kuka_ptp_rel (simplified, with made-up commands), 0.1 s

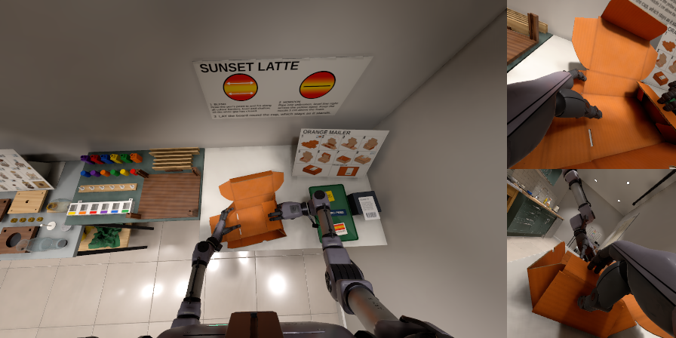R joints 3 8 66 77 -91 -113, 305 -118 74, -6 56 -83, -9 82 56, 56, tips 15 11 124, 24 81 125, 5 83 125, -11 40 65, -27 38 58. L joints -26 -3 87 71 -30 -20, 273 80 47, 14 -80 -58, -96 -26 12, 77, tips 22 -42 126, 29 -131 105, 5 -136 104, -19 -133 102, -45 -125 81. Torso joints 739. Base. Camera 216 -1 976, 36 -1 -93, -2 -100 0

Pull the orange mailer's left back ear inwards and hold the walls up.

R: PTP_REL {A1 -0.24, A2 -0.27, A3 0.38, A4 -0.23, A5 0.10, A6 0.16}
R: GRIP(53.6)
L: PTP_REL {A1 0.59, A2 0.10, A3 -0.18, A4 -0.54, A5 -0.11, A6 0.75}
L: GRIP(80.6)
L: SET_thumb({thumb_x 0.0, thumb_y 3.0, thumb_z 0.5})
